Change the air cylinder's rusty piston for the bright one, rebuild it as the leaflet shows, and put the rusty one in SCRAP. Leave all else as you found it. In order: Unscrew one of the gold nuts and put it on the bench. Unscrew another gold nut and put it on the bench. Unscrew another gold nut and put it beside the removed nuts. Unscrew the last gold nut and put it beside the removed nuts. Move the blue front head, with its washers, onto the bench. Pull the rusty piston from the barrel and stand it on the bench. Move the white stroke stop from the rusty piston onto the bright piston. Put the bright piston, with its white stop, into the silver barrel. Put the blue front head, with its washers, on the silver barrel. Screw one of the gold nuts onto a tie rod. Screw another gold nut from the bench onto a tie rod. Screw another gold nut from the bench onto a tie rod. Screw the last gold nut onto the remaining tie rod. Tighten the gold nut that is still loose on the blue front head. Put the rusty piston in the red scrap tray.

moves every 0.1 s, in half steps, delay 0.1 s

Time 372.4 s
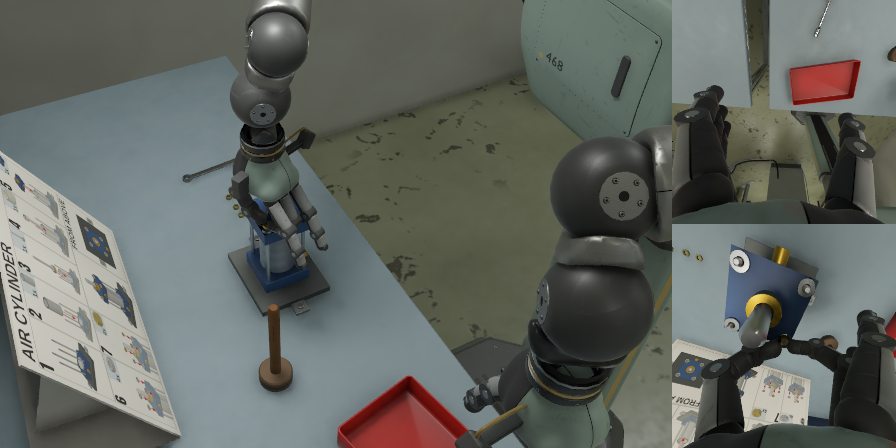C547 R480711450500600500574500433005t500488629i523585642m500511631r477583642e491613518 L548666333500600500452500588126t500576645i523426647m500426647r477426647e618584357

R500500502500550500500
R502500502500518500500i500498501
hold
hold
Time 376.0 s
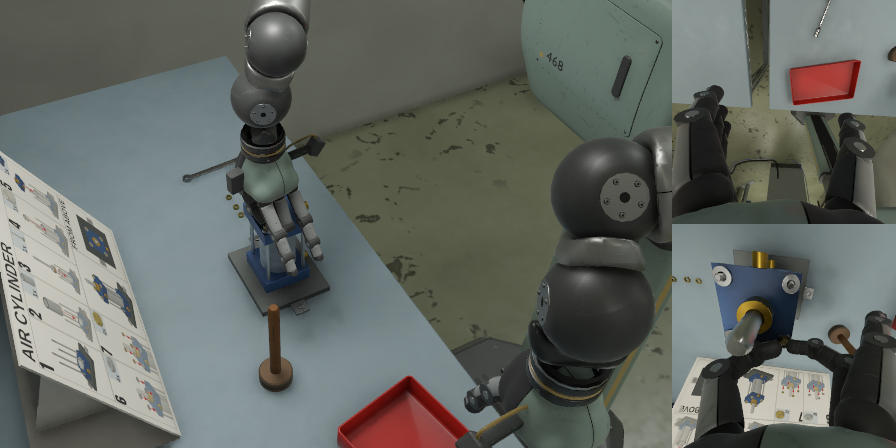C547 R480711450500600500556500417004t500489629i523590639m500510631r477591638e490615519 L548666333500600501452500588126t500576645i523426647m500426647r477426647e618584357

Ri500495503r500499500
hold
R502500502500500500500
hold
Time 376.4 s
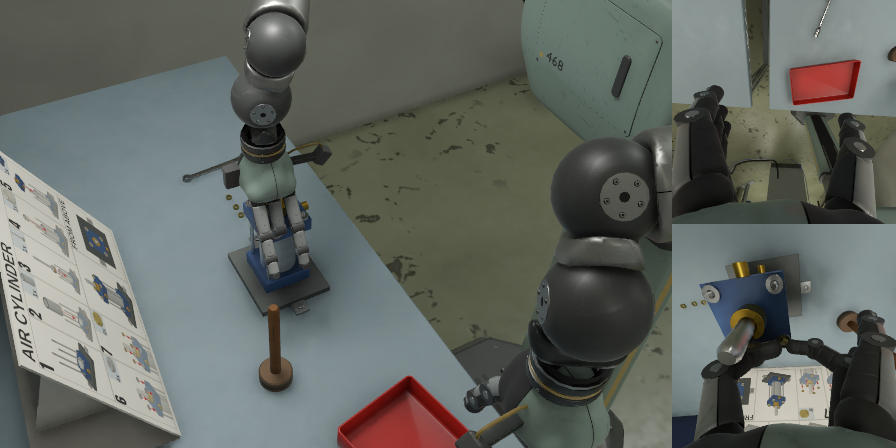C547 R480711450500600500543500410004t500489629i523584643m500510631r477586642e490616519 L548666333500600501452500588126t500576645i523426647m500426647r477426647e618584357

hold
R502500502500498500500t500504497m500493496r500503498
R502500502500490500500t500500499m500499500r500501500
R502500502498460500500t500499500m500501500
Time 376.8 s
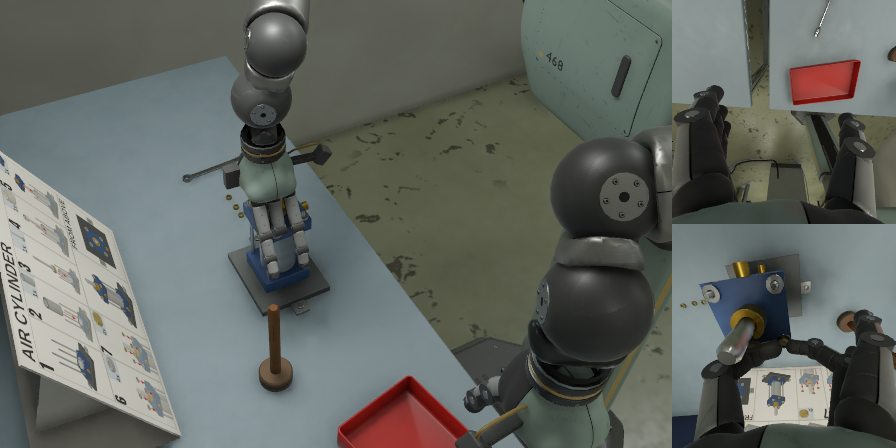C547 R480711450500600500544500410004t500488629i523583643m500510631r477583643e490616519 L548666333500600501452500588126t500576645i523426647m500426647r477426647e618584357

R501500504498428500500t500499500
R501500504500414500500t500499500m500502500e506484491
R502500502500414502500t500498500i500502499m500502500r500501499
R502500502500412502500i500504498r500503498
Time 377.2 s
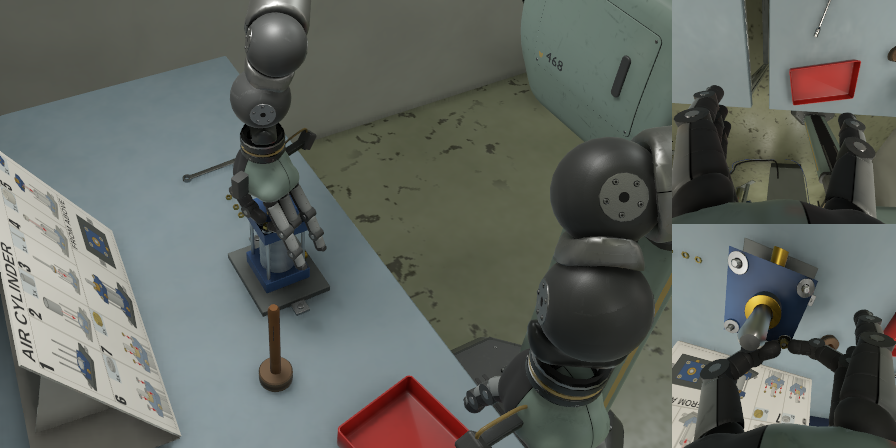C547 R480711450500600500583500445007t500487629i523583643m500512631r477584643e491613519 L548666333500600501452500588126t500576645i523426647m500426647r477426647e618584357

R502498502500412500500t500499500r500502499e508480489
R500498502500412500500r500503498
R502498502500412500500i500508494r500508494
R502498502498412500500i500509494m500499500r500510492
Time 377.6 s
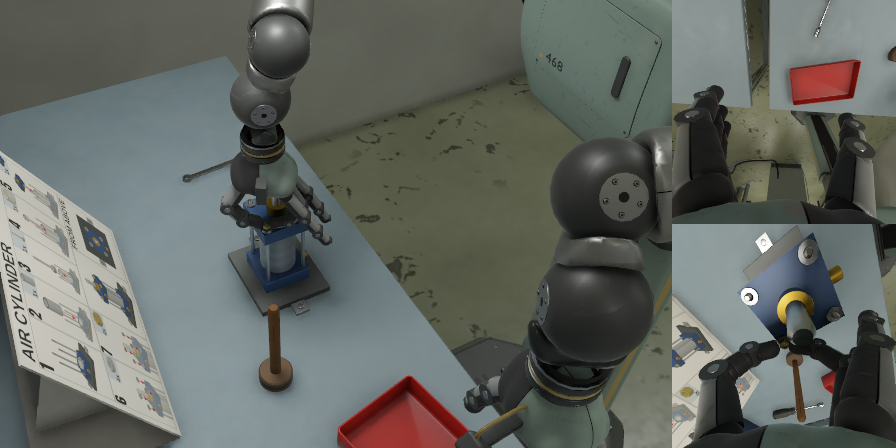C547 R480711450500600500600500509009t500486629i523587641m500513631r477587641e492609517 L548666333500600501452500588126t500576645i523426647m500426647r477426647e618585357

R502498502498420500500i500510493e508480489
R502498502500450502500i500509493r500509494
R502498502500482502500
hold
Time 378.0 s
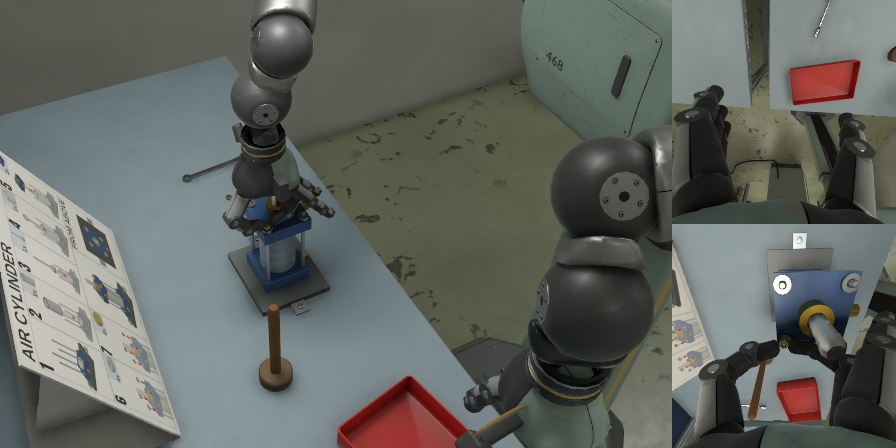C547 R480711450500600500584500553008t500486629i523598633m500512631r477595636e494605516 L548666333500600501452500588126t500576645i523426647m500426647r477426647e618584357

Ri500504496r500506495
Rt500502500i500505496m500498499r500506495
Rt500505500m500494499
Rm500499499
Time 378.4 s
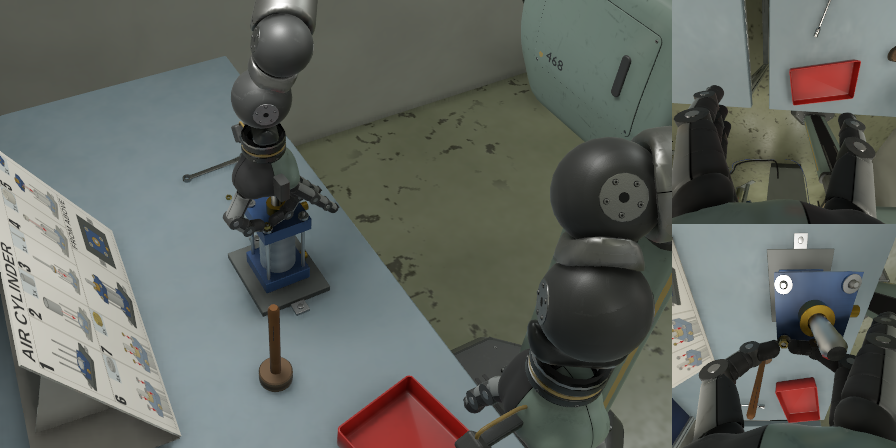C547 R480711450500600500584500554007t500487629i523599632m500511631r477601631e494605516 L548666333500600501452500588126t500576645i523426647m500426647r477426647e618584357

Rt500499500
Rt500502498i500501499m500494497
Ri500499501m500493497r500498502
R501500504500506500500t500503498i500498502m500494497r500496503
R500500502500538500500i500497502m500493497r500495504
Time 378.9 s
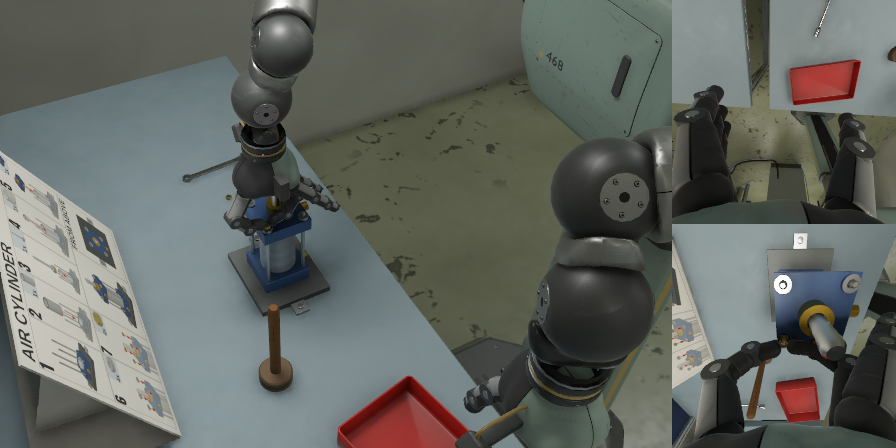C547 R480711450500600500585500553005t500488629i523600632m500511631r477601630e494605516 L548666333500600501452500588126t500576645i523426647m500426647r477426647e618584357

R500500502500572500500t500504497i500496503m500493496r500496503
R500500502500584500500t500505497i500496503m500492496r500494505
R500500502500588500500i500493505m500491495r500494505
R502500502500588500500t500506497m500490495r500494504e493520503
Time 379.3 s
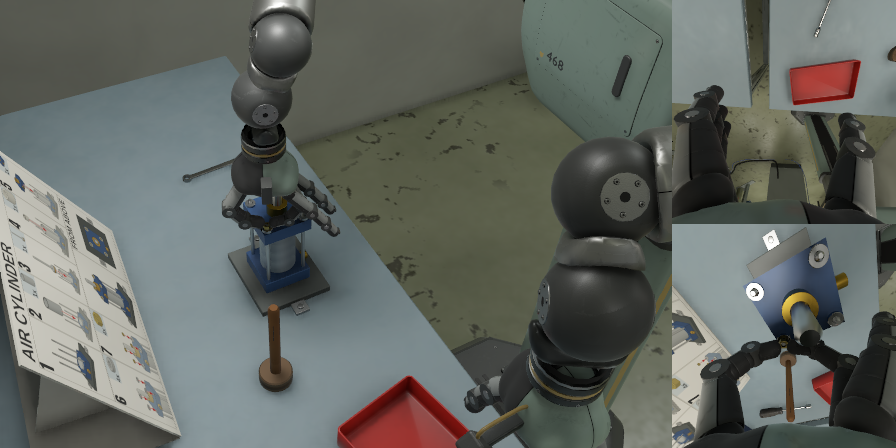C547 R480711450500600500600500503005t500488629i523595635m500511631r477595635e492608517 L548666333500600501452500588126t500576645i523426647m500426647r477426647e618584357

R502500502498588500500t500506496i500494504m500489494r500498501
R502500502498588500500t500507496i500494504r500499501
R501500504500586498500t500507495i500494503m500488493r500495503e496514499
R501500504500586498500
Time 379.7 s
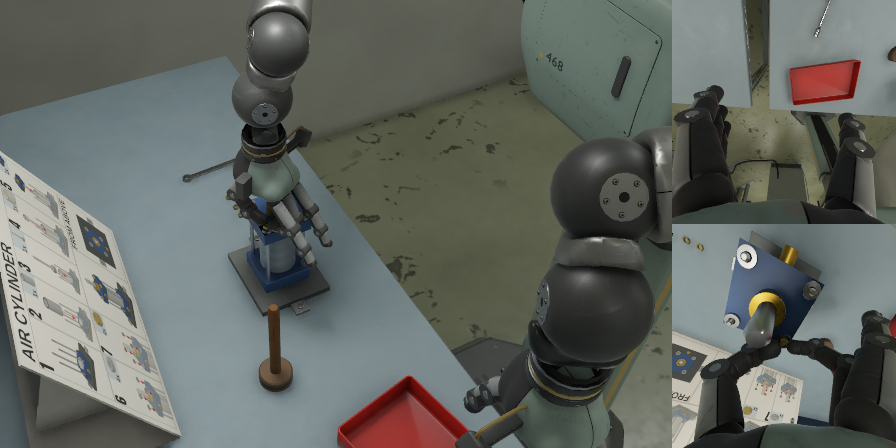C547 R480711450500600499580500441005t500488629i523588640m500511631r477592638e491613519 L548666333500600501452500588126t500576645i523426647m500426647r477426647e618585357

R502500502500582500500i500495502m500487493r500496502
R502500502500550500500i500494503r500496502
R501500504500518500500t500508495r500496502
Ri500496502r500495503
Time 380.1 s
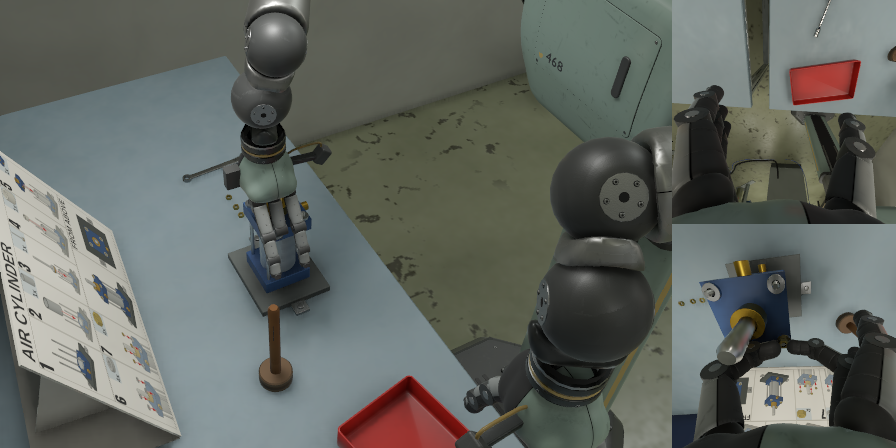C547 R480711450500600500544500410005t500488629i523581644m500511631r477585642e490616519 L548666333500600501452500588126t500576645i523426647m500426647r477426647e618585357

hold
Rt500506497m500490495
R501500504500498500500t500502499i500501500m500497499r500501499
R501500504500490500500t500499500m500501500r500502498
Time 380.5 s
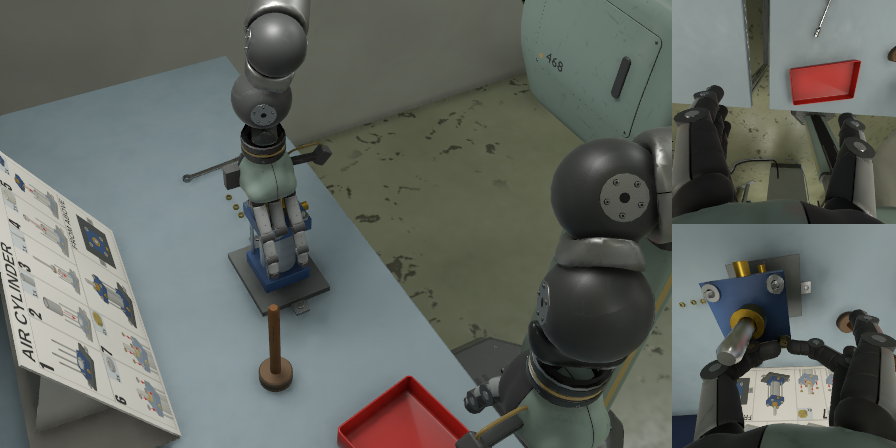C547 R480711450500600500544500410005t500488629i523578645m500511631r477581644e490616519 L548666333500600501452500588126t500576645i523426647m500426647r477426647e618585357

R501500504500454500500
R502500502500418500500t500498500m500501500r500502499
R500498502498402500500t500499500e508476489
R500498502498400500500
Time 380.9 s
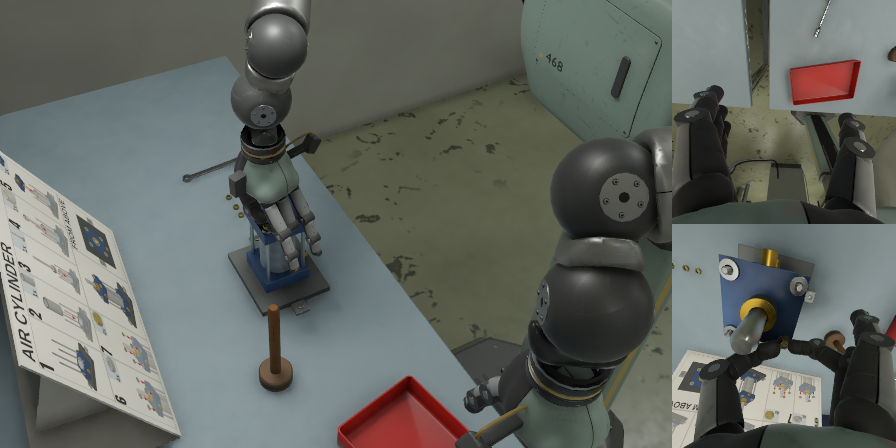C547 R480711450500600500577500437007t500487629i523580645m500512631r477583642e490614519 L548666333500600501452500588126t500576645i523426647m500426647r477426647e618585357

R502498502500400502500
R502498502500398502500
R502498502500398500500
R501498504500406500500e509480487
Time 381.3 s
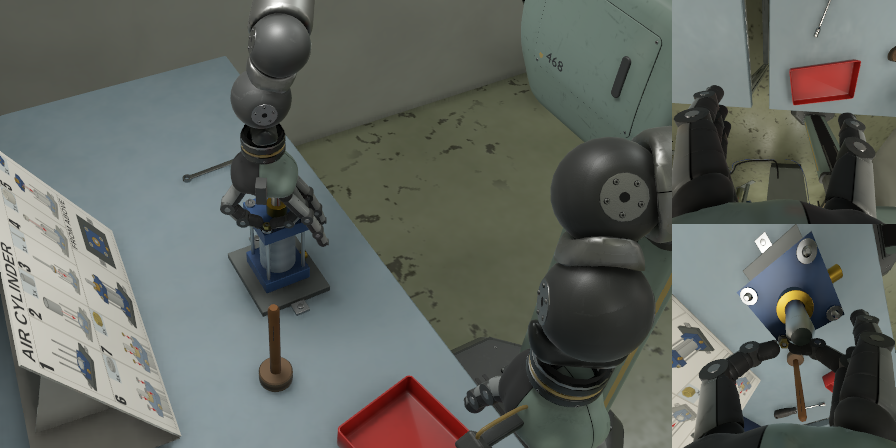C547 R480711450500600500600500509008t500486629i523580645m500512631r477584642e492609517 L548666333500600501452500588126t500576645i523426647m500426647r477426647e618585357

R502498502500442500500
R502498502498480500500i500504498r500503498
Ri500512493r500511493
R502498502500500500500i500517489r500513491
